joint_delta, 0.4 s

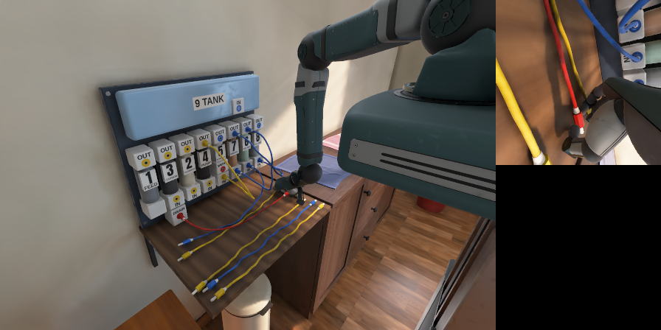R joints 24 91 99 -57 -46, 477 -198 1, 10 -52 -85, 98 20 0, 11, tips 17 29 107, 17 65 107, 7 44 74. Torso joints 920. Camera 13 476 550, 64 -62 -45, -70 -71 -2

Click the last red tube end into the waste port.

R500500500500500494t500504500i500495500m499500500
